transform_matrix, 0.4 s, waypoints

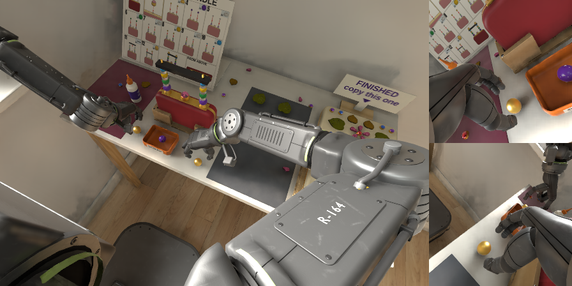R 410 -78 55, 0 0 -100, -22 97 0, 45, tips 13 10 104, 20 68 106, 5 68 106, -8 34 55, -18 33 50. L 425 166 41, -1 0 -100, -99 -17 1, 45, tips 13 -11 104, 20 -68 105, 6 -68 105, -8 -34 55, -18 -33 50. Base. Camera 149 -220 644, 47 17 -87, 41 -91 4
right matrix: -0.975 -0.223 -0.005 0.410 -0.223 0.975 0.002 -0.078 0.004 0.003 -1.000 0.055; gripper: 0.045; thumb: 0.013 0.010 0.104; index: 0.020 0.068 0.106; middle: 0.005 0.068 0.106; ring: -0.008 0.034 0.055; little: -0.018 0.033 0.050
left matrix: 0.169 -0.986 -0.008 0.425 -0.986 -0.169 -0.002 0.166 0.001 0.008 -1.000 0.041; gripper: 0.045; thumb: 0.013 -0.011 0.104; index: 0.020 -0.068 0.105; middle: 0.006 -0.068 0.105; ring: -0.008 -0.034 0.055; little: -0.018 -0.033 0.050
base: 0.000 0.000 0.000

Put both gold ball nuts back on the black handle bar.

right matrix: -0.966 -0.257 0.001 0.409 -0.257 0.966 0.000 -0.080 0.000 -0.001 -1.000 0.042; thumb: 0.013 0.011 0.105
left matrix: 0.169 -0.986 -0.008 0.426 -0.986 -0.169 -0.002 0.166 0.001 0.008 -1.000 0.041; thumb: 0.013 -0.010 0.104; index: 0.020 -0.069 0.105; middle: 0.005 -0.069 0.105
